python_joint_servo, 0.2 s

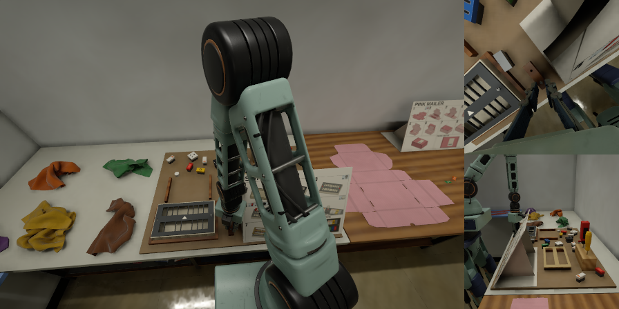R joints -24 34 0 145 1 1 46, 273 112 69, -1 0 -100, -39 -92 0, 19. Torso joints 423. Base. Camera 0 129 780, 69 -5 -73, -8 -100 0
arm.servo_j([-0.426, 0.588, 0.003, 2.535, 0.019, 0.023, 0.808])
arm.gripper.move(0.019)
torso.move(0.423)
base.move(0.000, 0.000, 0.000)

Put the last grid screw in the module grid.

arm.servo_j([-0.427, 0.591, 0.002, 2.532, 0.021, 0.025, 0.811])
base.move(0.000, 0.000, -0.001)
